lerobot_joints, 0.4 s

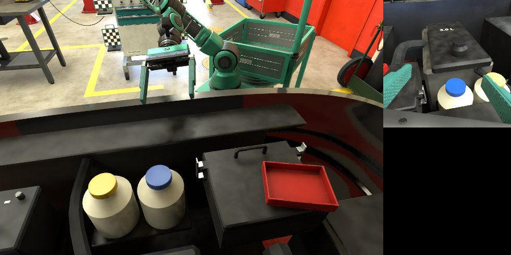R joints 69 51 112 122 30 -4 149, 881 49 1124, 76 53 -38, 51 -85 -16, 128. Camera 1272 414 1469, -61 -44 -66, -57 82 -2
{"j1.pos": 68.6, "j2.pos": 51.3, "j3.pos": 112.3, "j4.pos": 122.0, "j5.pos": 30.1, "j6.pos": -4.0, "j7.pos": 148.7, "grip.pos": 100}

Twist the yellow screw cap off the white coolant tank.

{"j1.pos": 49.5, "j2.pos": 41.1, "j3.pos": 95.6, "j4.pos": 111.7, "j5.pos": 47.9, "j6.pos": -11.0, "j7.pos": 165.3, "grip.pos": 78}
